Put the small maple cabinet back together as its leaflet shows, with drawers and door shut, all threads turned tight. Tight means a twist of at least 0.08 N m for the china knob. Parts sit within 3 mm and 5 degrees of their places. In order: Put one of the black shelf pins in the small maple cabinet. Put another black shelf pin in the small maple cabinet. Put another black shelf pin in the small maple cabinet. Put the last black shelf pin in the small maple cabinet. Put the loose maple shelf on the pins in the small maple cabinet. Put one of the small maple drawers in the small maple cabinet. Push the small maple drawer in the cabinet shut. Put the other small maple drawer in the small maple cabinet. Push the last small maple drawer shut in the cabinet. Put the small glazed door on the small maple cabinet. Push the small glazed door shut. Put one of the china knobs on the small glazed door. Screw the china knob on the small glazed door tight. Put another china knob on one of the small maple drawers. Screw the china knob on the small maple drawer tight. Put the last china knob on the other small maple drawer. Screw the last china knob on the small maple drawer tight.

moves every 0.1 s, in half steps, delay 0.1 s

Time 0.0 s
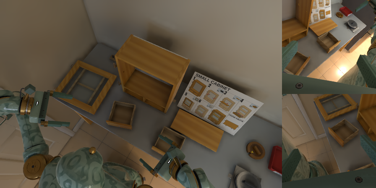C565 R505681273439558554564496576110e577703214 L427662307587548505512487402110e349698327

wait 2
L500500500499500498500
L501502502493502495500
L504506505488504495500e496522501
R499498498 L504508507483504493500
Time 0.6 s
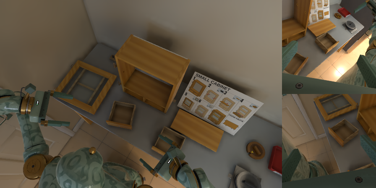C565 R505681273439558554564496576110e577703214 L427663307589546502511484402110e349699327

L505508509478506490500e492538499
L506510510475506487500e490544498
L503512513470506484500e490552495
R500500500 L502510514464506483500e488558492
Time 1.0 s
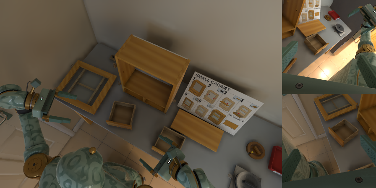C565 R505681273439558554564496576110e577704215 L428665310592538491505466406110e348707327

L502510517459506480500e487562488
L500510521455506478500e486568483
L497510530449504475500e482570476
L490508535445502473500e478570469
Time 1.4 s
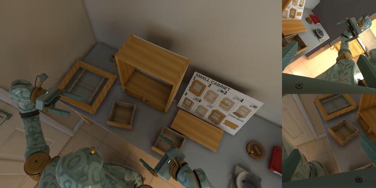C565 R505681273439558554564496576110e577703215 L429667314596518477493438422110e345720324

L486508542441500472500e478570463
L482510550435498471500e475568456
L476514558433496471500e472564450
L468518570428494469500e471560443
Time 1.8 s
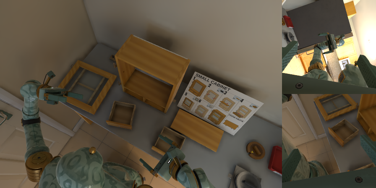C565 R505681273439558554564496576110e577703215 L425670324596486477477412459110e340736316

L463526580428490469500e469554437
L456538586426486469500e469548431
L450552591424484471500e467540428
L445566595423482472500e465530427
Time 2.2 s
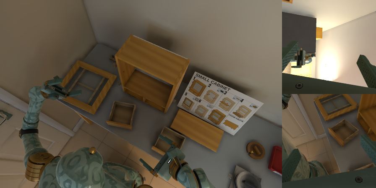C565 R505681273439558554564496577110e577703214 L416677342590457501457410508110e333748302

L439580595424480473500e467522425
L433592590425476475500e468514427
L429604583427474476500e468506430
L428616573431474478500e468498433
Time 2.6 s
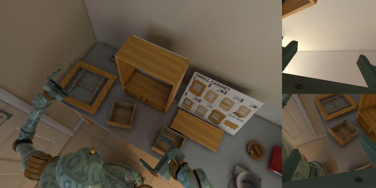C565 R505681273439558554564496577110e577703214 L402696363577452543436437545110e326753286

L425624560433472481500
L424628547436470484500
L425624533440470486500
L428622520444472488500
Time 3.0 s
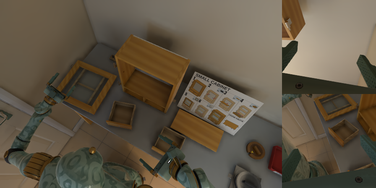C565 R504681273439558554564496577110e577703215 L385723375558473576419473552110e320752272

L433616508450474491500
L438606498457474493500
L442596492461476494500
L450582488466480498500
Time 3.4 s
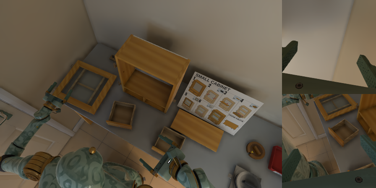C565 R505681273439558554564496576110e577703215 L370748376540500591409497540110e315748262

L456568486472482498500
L464554486477486498500
L474540488483490499500
L484526490489492499500
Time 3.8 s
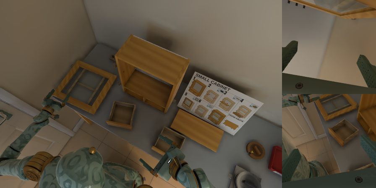C565 R505681273439558554564496576110e577703215 L361762373530518594404506529110e313744258

L493512495
L499502498
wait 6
R499496498e500496500 L499494498
R499484496e498488501 L499482498e503494495
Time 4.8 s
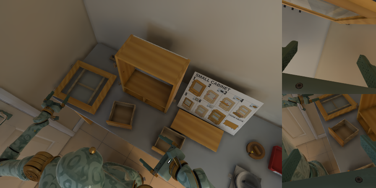C565 R505681273439558554564496576110e577703215 L360765372527522594404507526110e313743257

R499468496e498474501 L500466497e508488493
R499454496502500499500e498462510 L500452497e508478493
R500446497e499458520 L499446498e505470496
R500446500e499456517 L500448500e503468497
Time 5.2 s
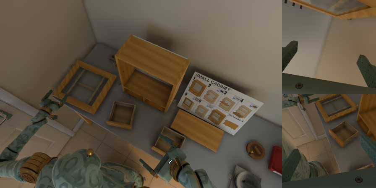C565 R504675272440558555564495576110e576698216 L360757372527521594404507526110e314740255

R498454501e498458504 L500454500e503468497
R500460500e497460497 L499458498e503468497
R500460500e497462497 L499460498e503470497
R501462502e497464497 L500464500e506474498
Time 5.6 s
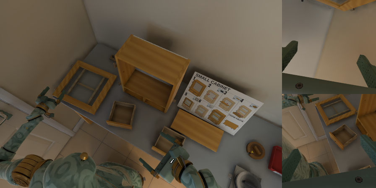C565 R504664272440558555564495576110e576689218 L359747372527521594404507526110e314733255

R501474504498500501500e497466481 L501476502e510478496
R500490503e499480480 L500492500e510492496
R500498500 Le504500499
hold
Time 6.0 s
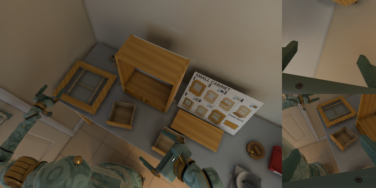C565 R504658273439558554564496577110e575682215 L360742372527521594404507526110e316729254

hold
hold
hold
B503500495
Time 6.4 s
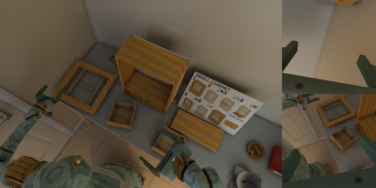C565 R505659273439558554564496577110e575682215 L360742372527522594404507526110e316729254

B508501487
B513502477
B518503468
B523503461
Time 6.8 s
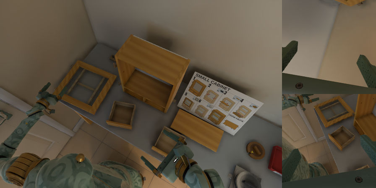C565 R507658273441558556567496574110e576682213 L366742377531521593405507530110e318729262

B527503455
B530503450
B531504447
B532504445
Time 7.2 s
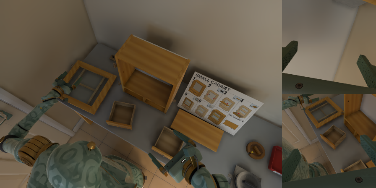C565 R515658274449558564576496564110e575682206 L390742397543522588410507542110e327729289

B531503447
B530503449
B529503452
B525503457
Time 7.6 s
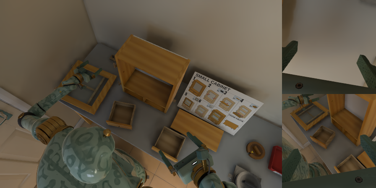C565 R526658274461558571586496551110e574682196 L422742416557522580418507557110e342729319

B520503465
B516502473
B511502482
B505501491
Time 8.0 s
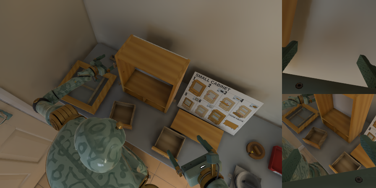C565 R533658273469558575591496541110e572682190 L445742425565522573425507565110e355729338

hold
hold
hold
hold
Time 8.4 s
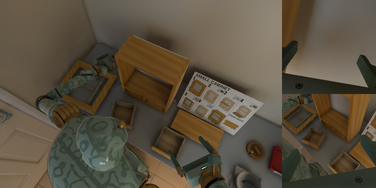C565 R534658273470558576592496540110e571682190 L449742426566521572426507567110e357729341

L503520524490490504460
L504540547480480507460
L507556566472474511460
L506568580466468513460
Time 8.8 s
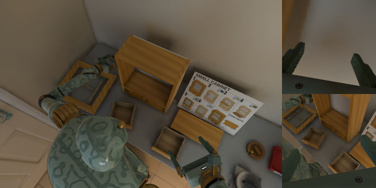C565 R534658273470558576592496540110e571682190 L449746431560529574421510560071e361731344

L497576585462464517467
L486578581460466521500
L472576575460470524500
L460568564460474524500
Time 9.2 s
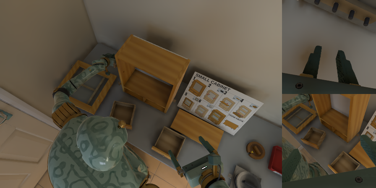C565 R534658273470558576592496540110e571682190 L449763449536555575407512536029e378734358

L457558551464478523500
L460548540472484519500
L467538532476488515500
L474528522484490512500
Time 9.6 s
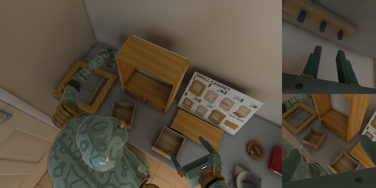C565 R534658273470558576592496540110e571682190 L441777462514577562402503519029e393731368

L486514512491494508500
L494504502497498503500
hold
hold
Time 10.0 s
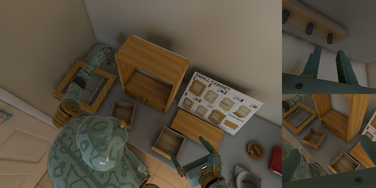C565 R534658273470558576592496540110e571682190 L438781465507583555401499514029e399729371

L501518507
L502538514
L502540514
L502530511502498499500
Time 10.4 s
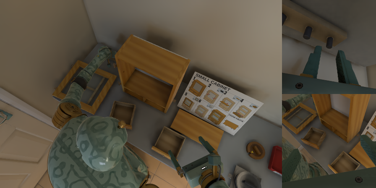C565 R534658273470558576592496540110e571682190 L438785466507583555401499514029e402729372

L501518504
hold
hold
L499498498500500500472
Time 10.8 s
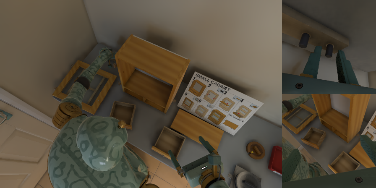C565 R534658273470558576592496540110e571682190 L439789468507583556401499514029e406729372

hold
L500500500
hold
hold
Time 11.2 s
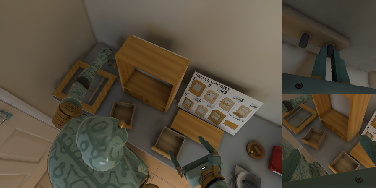C565 R534658273470558576592496540110e571682190 L439789468507583556401499514011e406729372

hold
L500498500
L500492500
L500484500
L499476498
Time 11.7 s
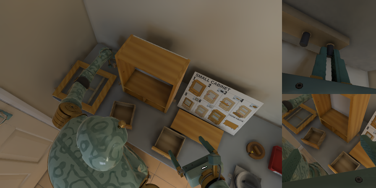C565 R534658273470558576592496540110e571682190 L439788468507583556401499514010e406729372

L499470496499500498500
L502466477498500494500
L508468451497500487500
L511478419494500478500
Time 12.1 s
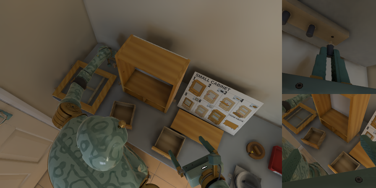C565 R534658273470558576592496540110e571682190 L439782464509583555401502513010e401729371

L517484392491498471500
L518488378490498467500
L519490375490498467500
L519492375490500467500
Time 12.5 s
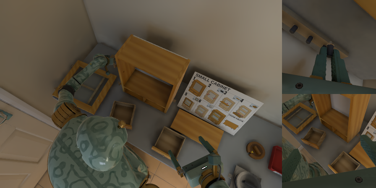C565 R534658273470558576592496540110e571682190 L442778441526582551404525510010e382734360

L520492374490500467500
L519490375490498467500
L519488375488498465500
L519488375488498465500
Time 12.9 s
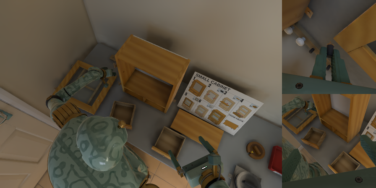C565 R534658273470558576592496540110e571682190 L446775414545576546413548506010e367737345

L521486375488500465500e472524395
L537480383488500465500e488526401
L557474395490502464500
L585464427490506464500
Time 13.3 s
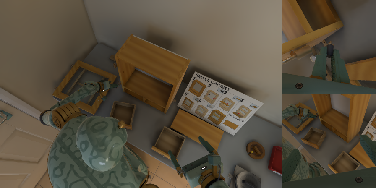C565 R534658273470558576592496540110e572682190 L452771388564566540428569501010e361741323

L606456458491508465500
L616454481494510468500
L619452494494512471500
L619450500495512473500
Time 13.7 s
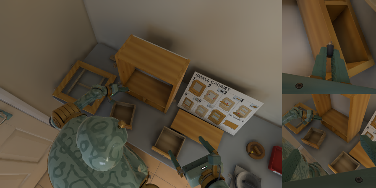C565 R534658273470558576592496540110e571682190 L475762379580550533447585500010e371749321

L619452503495512473500e595532542
L619452503495512473500
L619450503495512473500
L618450501496510474500
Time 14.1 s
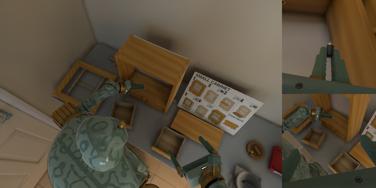C565 R534658273470558576592496540110e571682190 L501751380591533523466594501010e390756331

L616450502496510474500
L613450502495510476500
L608454502495510476500
L595458502496510477500
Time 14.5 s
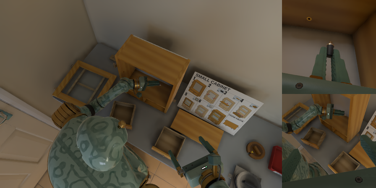C565 R534658273470558576592496540110e571682190 L527741380598516514484599499010e412757338

L578466501497508481500
L562472502498506486500
L547480502498502489500
L524488500
